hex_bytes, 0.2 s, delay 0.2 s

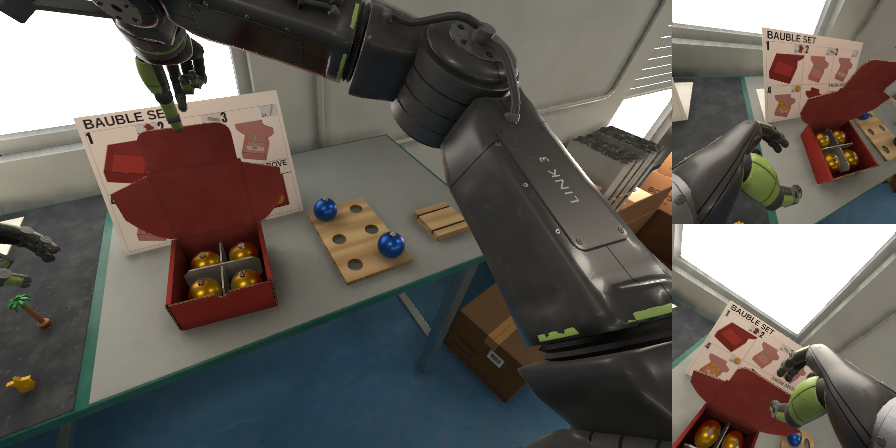R -239 192 461, -10 98 15, -31 -17 94, 36, tips 15 22 124, 24 72 126, 6 73 125, -10 40 66, -22 39 60. L -427 342 293, 73 68 4, 30 -26 -92, 57, tips 15 -11 124, 23 -83 125, 7 -83 125, -10 -40 66, -22 -39 60. Base. Camera 533, 0 67 74, 100 0 0

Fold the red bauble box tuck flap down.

8058147F88007F4802B748008127FC8008008008007F37FD800800800800800800803805800800800800661800800800800800800800800800800800800800800800800800800
